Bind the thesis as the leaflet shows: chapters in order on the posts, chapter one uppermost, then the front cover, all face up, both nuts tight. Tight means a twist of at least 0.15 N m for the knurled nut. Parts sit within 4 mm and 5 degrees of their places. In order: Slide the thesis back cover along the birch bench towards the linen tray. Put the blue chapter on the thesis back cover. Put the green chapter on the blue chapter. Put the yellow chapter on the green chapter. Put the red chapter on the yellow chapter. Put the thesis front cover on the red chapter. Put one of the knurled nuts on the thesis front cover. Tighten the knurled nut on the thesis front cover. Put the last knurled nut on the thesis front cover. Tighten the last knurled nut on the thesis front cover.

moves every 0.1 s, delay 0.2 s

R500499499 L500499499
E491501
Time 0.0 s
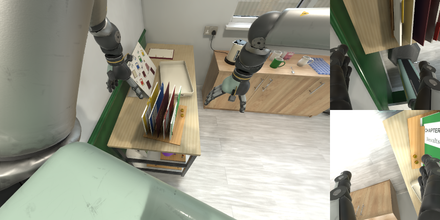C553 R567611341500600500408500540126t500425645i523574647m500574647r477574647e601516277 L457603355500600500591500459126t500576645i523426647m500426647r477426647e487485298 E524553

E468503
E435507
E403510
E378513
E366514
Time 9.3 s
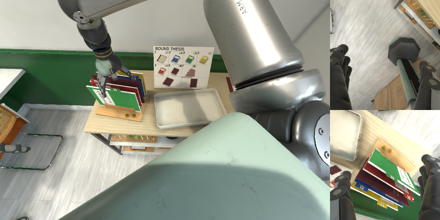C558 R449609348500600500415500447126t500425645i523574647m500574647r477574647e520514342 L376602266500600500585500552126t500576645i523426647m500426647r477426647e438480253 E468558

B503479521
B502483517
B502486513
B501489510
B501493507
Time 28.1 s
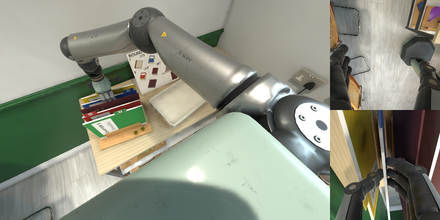C558 R426643356500600500538500407000t500491644i523508646m500508646r477508647e493545334 L335609228500600500585500552126t500576645i523426647m500426647r477426647e399493244 E468558

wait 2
R502498500t500523487i500488495m500487495r500486494
R502494500t500524486i500487494m500487494
R502488500t500521488i500488495m500488495r500487494
R507477501t500524486i500487494m500486494r500486493
R515468504t500525485i500486494m500486493r500485493
R529467510
R542473515
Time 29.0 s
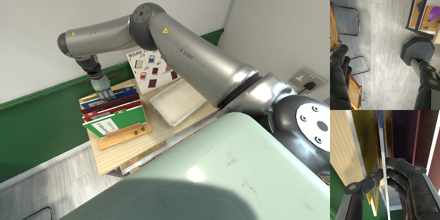C558 R427636356500600500538500407000t500491644i523508646m500508647r477508647e498539336 L335609228500600500585500552126t500576645i523426647m500426647r477426647e400493244 E468558

R554483520
R560494523
R562499524e551493519
R562498523e550493514
R562498522e550497511
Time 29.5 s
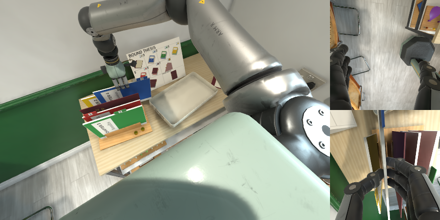C558 R453627367500600500538500407000t500492644i523508647m500508646r477508647e524531349 L335608228500600500585500552126t500576645i523426647m500426647r477426647e399493244 E468558

R563499523e549497507
R562499524
R561498524499501500500
R557498522498506500500
R551497520498513501500
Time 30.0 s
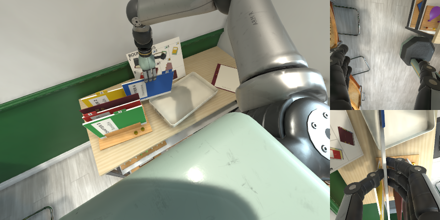C558 R486627381500600500538500407000t500492644i523508647m500508646r477508646e553529352 L335608228500600500585500552126t500576645i523426647m500426647r477426647e399493244 E468558

R544496517497522502500
R538495515496529503500
R535494515495532503500
R535494515494533503500e523506495
R534494514495533504500e521505495
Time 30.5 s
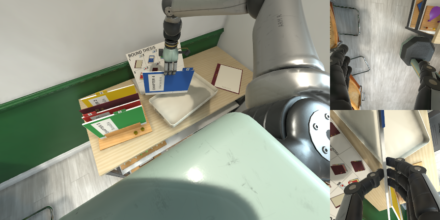C558 R508626390496600495507496400000t500492644i523508647m500508646r477508646e569532351 L334608228500600500585500552126t500576645i523426647m500426647r477426647e399493244 E468558

R535494514495533504500e521505494
R535494514495533503500e520508494
R535494513494533503500e518509494
R534494513495533504500e516506494
R534494514495533504500
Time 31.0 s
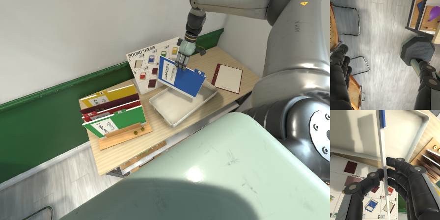C558 R529623400483598491442483421000t500492644i523508647m500508646r477508647e585537347 L334608228500600500585500552126t500576645i523426647m500426647r477426647e398493244 E468558

R534493513495532504500
R534494513495532503500
R533495513495532504500
R531497511495530506500
R526501507497524510500
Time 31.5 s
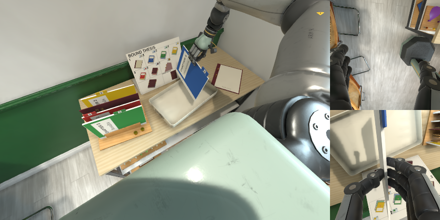C558 R548621409472596496408472472000t500492644i523508647m500508646r477508647e595541342 L334608228500600500585500552126t500576645i523426647m500426647r477426647e398493244 E468558

R522505504500518513500
R519510502503513516500t500523486i500485492m500485493
R516512500504510518500
R515512499504510519500
R514512499505509519500
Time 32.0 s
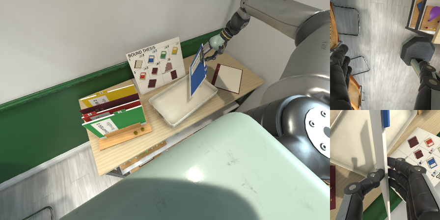C558 R560624413450586508414450508000t500492644i523509647m500508647r477508647e609550332 L334608228500600500585500552126t500576645i523426647m500426647r477426647e398493244 E468558

R515513499505509519500
R514512499505509519500
R513511499504509518500
R512510498504508516500
R509508498504506513500t500522488r500483492
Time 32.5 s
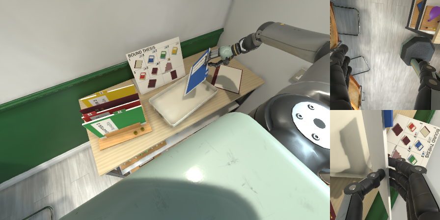C558 R567631414429566523436425517000t500493643i523509647m500509647r477509647e618555322 L334608228500600500585500552126t500576645i523426647m500426647r477426647e398493244 E468558

R506505498503504510500
R503502497502502506500
hold
hold
R499498498501501501500
